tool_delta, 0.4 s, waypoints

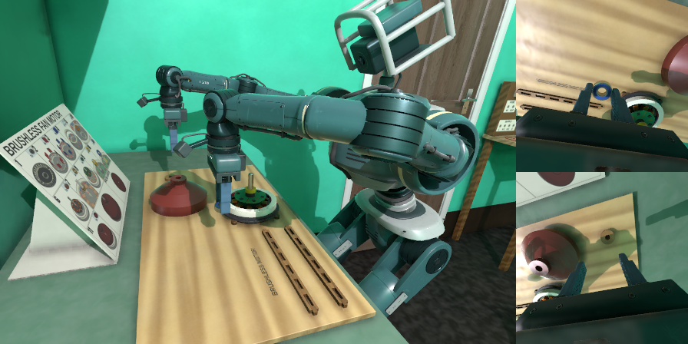R -254 292 910, 0 100 -1, -29 1 96, 60. L -62 310 574, 0 100 -1, -31 1 95, 34. Base. Camera 431, 2 38 93, 100 -5 0

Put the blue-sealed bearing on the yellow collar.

R500500499 L405624468499500500466 B500500500
